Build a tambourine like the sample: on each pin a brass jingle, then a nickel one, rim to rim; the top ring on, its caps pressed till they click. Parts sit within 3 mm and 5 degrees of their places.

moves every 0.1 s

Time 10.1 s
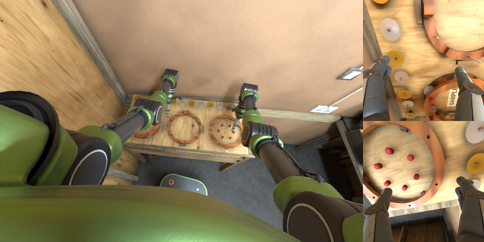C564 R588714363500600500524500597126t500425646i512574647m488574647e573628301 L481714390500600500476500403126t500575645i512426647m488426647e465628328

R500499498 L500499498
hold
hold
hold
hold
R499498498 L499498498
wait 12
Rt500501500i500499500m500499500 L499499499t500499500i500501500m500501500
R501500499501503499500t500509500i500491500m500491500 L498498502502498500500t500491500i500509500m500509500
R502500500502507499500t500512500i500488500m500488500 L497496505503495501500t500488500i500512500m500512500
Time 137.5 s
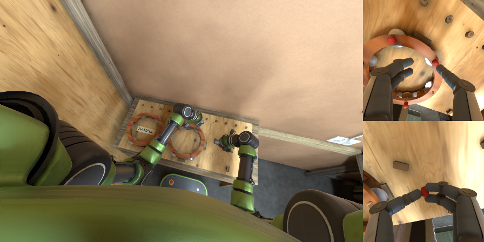C564 R564720318500600500591500459005t500488630i512512631m488508630e553654228 L519711350501600500598499517046t500535649i512472646m488472646e455654274

R461467508 L468482481t500497498
R447482510 L455492473t500495497
R440492513 L450496472t500495497
R440500514 L451498473
R444505514 L454499476
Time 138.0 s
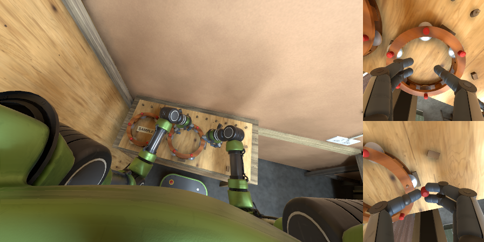C564 R545711323501600500591499459005t500488630i512512631m488508630e556654230 L503706342500600500598499517041t500530645i512472646m488472646e448655262

R459512510 L463500480t500499500
R475517505 L473499485
R489514501 L484499490
hold
R499503499
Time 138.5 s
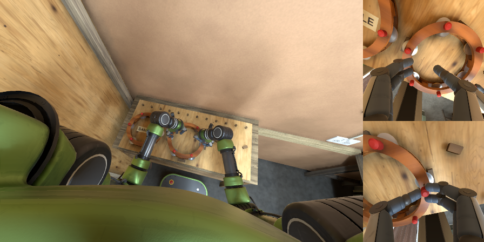C564 R533716325500600500591499459005t500488630i512512631m488508630e557655233 L492706336500600500598500517040t500529645i512472646m488472646e445654252

hold
hold
Ri500496497m500499500
R500500499 L500500499
R500501499
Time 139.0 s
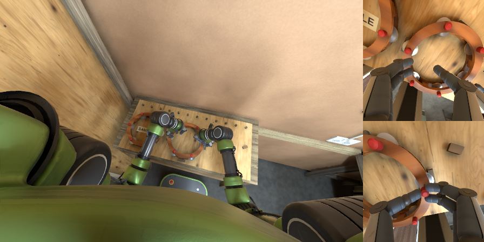C564 R534717325500600500591500459005t500488630i512512631m488509631e557655232 L492706336500600500598500517040t500529645i512472646m488472646e445654252

R501504499
R501507499
R500508500
R500509500
R500507499
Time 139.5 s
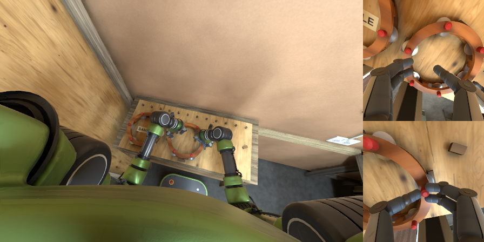C564 R534720326500600500591500459005t500488630i512512631m488509631e557655233 L492706336500600500598500517040t500529645i512472646m488472646e445654252

hold
hold
hold
hold
Rt500501500i500498499m500499500
Rt500501500i500499500m500499500
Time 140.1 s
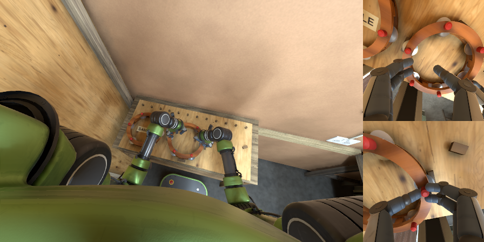C564 R534720326500600500591500459006t500488630i512512631m488509631e557655233 L492706336500600500598500517040t500529645i512472646m488472646e445654252

Rt500498500i500502500m500502500
Rt500497500i500503500m500503500
Rt500496500i500504500m500505500
Rt500495500i500505500m500508500
Ri500502500
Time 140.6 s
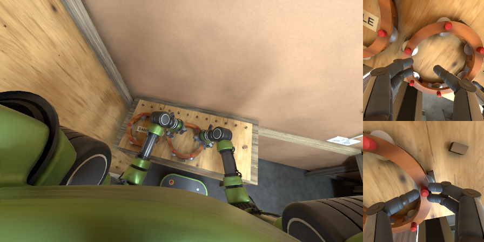C564 R534720326500600500591500459016t500483630i512517631m488515631e557655233 L492706336500600500598500517040t500529645i512472646m488472646e445654252

Rt500498499
hold
hold
R499494499 L503500498
R499482499m500499499 L510500496
R500467499t500492500i500508499m500508499 L518500493
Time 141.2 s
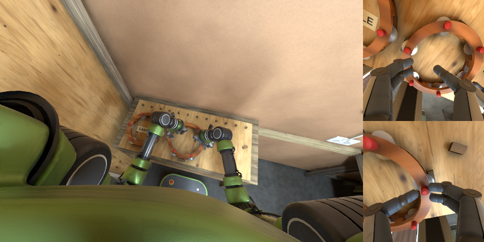C564 R534719326500600500591500459019t500482629i512517631m488517631e557655233 L493706336500600500598500517040t500529645i512472646m488472646e444654252

R501452499t500483503i500517502m500516502 L526499490
R508447495t500480508i500520507m500519507 L532499488
R521452487i500514507m500514507 L536500487
R536466478t500493505i500508505m500508505 L538500486
R547482471 L539500486
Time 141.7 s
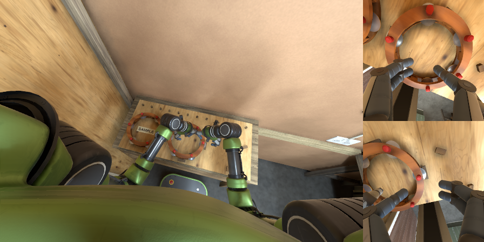C564 R539700323500600500591500459059t500461637i512537638m488537638e557654229 L506706331500600500598500517040t500529645i512472646m488472646e443654255

R553493467i500501501 L539499486
R556498466 L538499486
R556499467 L536500487
R555500468 L532500488
R548500471 L526500490
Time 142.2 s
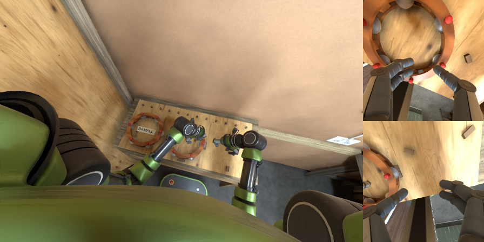C564 R562698310499600500591501459061t500461638i512538639m488538638e550653221 L521706326500600500598500517040t500529645i512472646m488472646e445655261

R539500476 L520500492
R526500483 L513499494
hold
R505500496 L502499498
hold
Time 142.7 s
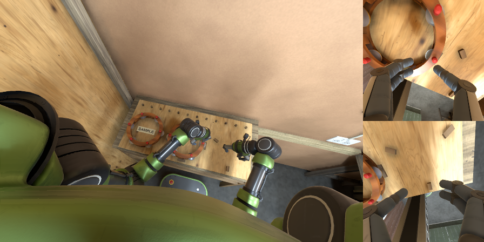C564 R572698303500600500591500459061t500461638i512538639m488538638e546653221 L527706324500600500598500517040t500529645i512472646m488472646e446655263

hold
hold
L499510500
L499520500
L499524499
L499521499
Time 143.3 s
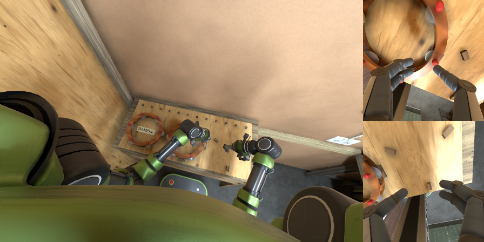C564 R573698303500600500591500459061t500461638i512538639m488538638e547653221 L527711324500600500598500517040t500529645i512472646m488472646e446655263

L499516499
L499514499
L498516499
L497518499t500502501
L496517499t500503502
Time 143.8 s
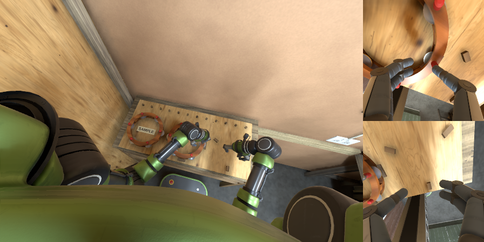C563 R573698304500600500591500459061t500461638i512538639m488538638e547653222 L528714326503600501598497517037t500526643i512472646m488472646e447655264

Lt500503502
L495516499t500504503
hold
Lt500505504
Lt500506504
L495511499t500507504
L495504499t500508504
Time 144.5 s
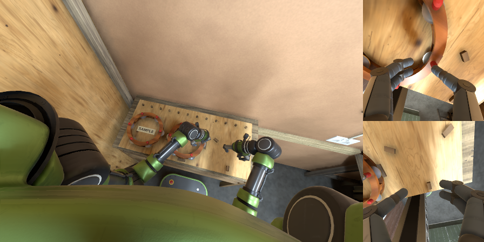C563 R573698304500600500591500459061t500461638i512538639m488538638e547653222 L528714326504600501598496517036t500525643i512472646m488472646e446655263

L495492499t500509504
L496479499t500510504
L496463500t500518502i500491500m500491500
L494448500t500513499i500488500m500488500
L480451500t500506498
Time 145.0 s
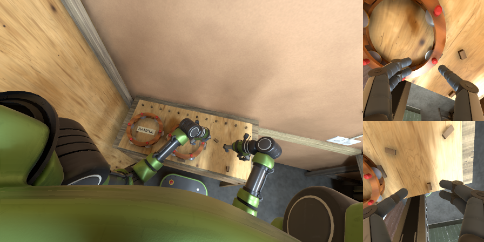C564 R573698303500600500591500459061t500461638i512538639m488538638e547653221 L526704324501600500598499517059t500542647i512466646m488466646e446655262

L461466501t500500498
L445484502t500498499
L437495504
L434499505
L434500504
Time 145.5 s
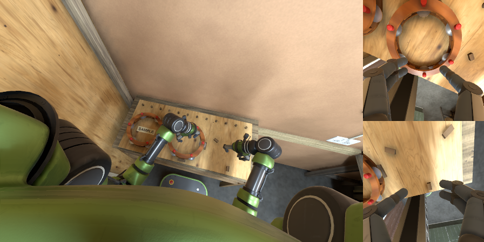C564 R573698303500600500591500459061t500461638i512538639m488538638e547653221 L506696326501600500598499517065t500542646i512460646m488460646e441654253

L434500504
L435500504
L436500504
L437500504
L443500504
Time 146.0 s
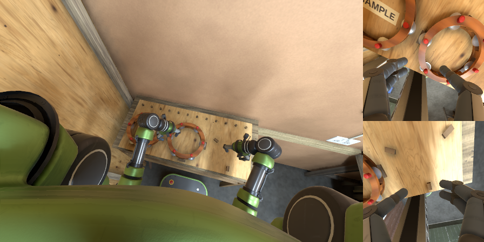C564 R573698303500600500591500459061t500461638i512538639m488538638e547653221 L482696328501600500598499517065t500542646i512460646m488460646e445652242

L454500504
L468500502
L483500501
hold
hold
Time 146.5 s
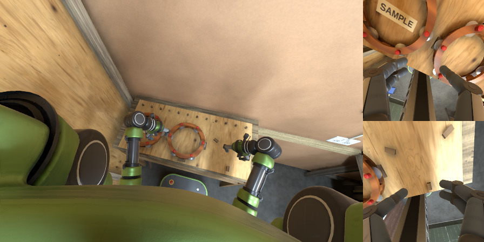C564 R573698303500600500591500459061t500461638i512538639m488538638e547653221 L467696329500600500598500517065t500542646i512460646m488460646e450652241

hold
hold
hold
hold
hold
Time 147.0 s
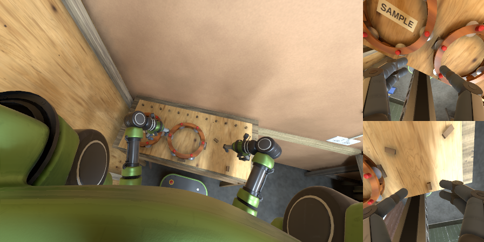C564 R573698303500600500591500459061t500461638i512538639m488538638e547653221 L467696329500600500598500517065t500542646i512460646m488460646e450652241

hold
hold
hold
hold
hold
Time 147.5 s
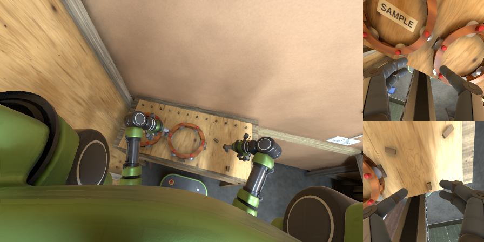C564 R573698303500600500591500459061t500461638i512538639m488538638e547653221 L467696329500600500598500517065t500542646i512460646m488460646e450652241

done
